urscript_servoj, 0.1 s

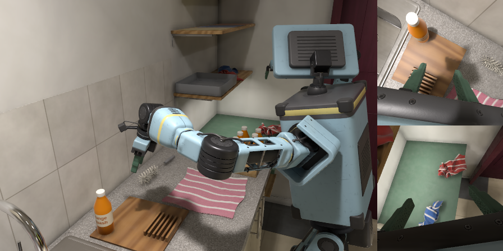R joints 18 121 11 109 87 -85 77, 407 -550 1284, 35 -50 -79, -82 -58 0, 110. L joints 136 71 -113 91 -94 84 -133, 504 518 1147, 29 16 -94, 46 -89 0, 55. Torso joints 492. Base. Camera -213 1161 1659, 56 -75 -36, -81 -59 -2
servoj([0.3195, 2.1055, 0.1927, 1.8951, 1.5255, -1.4812, 1.3365]) # right
rq_move(0) # right
servoj([2.3779, 1.2344, -1.9753, 1.5940, -1.6344, 1.4727, -2.3296]) # left
rq_move(128) # left
set_torso([0.492])
set_base([0.000, 0.000, 0.0000])

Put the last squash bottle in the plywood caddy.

servoj([0.3183, 2.1061, 0.1932, 1.8944, 1.5257, -1.4809, 1.3366]) # right
servoj([2.3463, 1.2194, -1.9650, 1.4391, -1.6497, 1.4601, -2.3625]) # left
